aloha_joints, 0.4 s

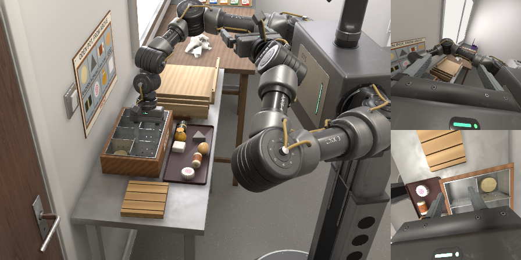R joints 94 31 -112 85 -56 9 -108, 599 -209 143, 8 25 -97, 96 -26 1, 56. L joints 99 31 -56 143 -37 -17 -52, 321 -53 596, 9 -99 -7, -100 -9 -2, 110. Torso joints 848. Base. Camera 633 1022 1068, -13 -80 -58, -99 16 1
[1.723, 0.536, -0.979, 2.503, -0.637, -0.302, -0.915, 1.00, 1.637, 0.536, -1.951, 1.486, -0.978, 0.165, -1.891, 0.51, 0.848, 0.000, 0.000, 0.000]

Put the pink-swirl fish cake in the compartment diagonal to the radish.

[1.722, 0.536, -0.980, 2.502, -0.638, -0.302, -0.916, 1.00, 1.557, 0.582, -1.937, 1.809, -0.948, -0.068, -1.687, 0.51, 0.848, 0.000, 0.000, 0.000]
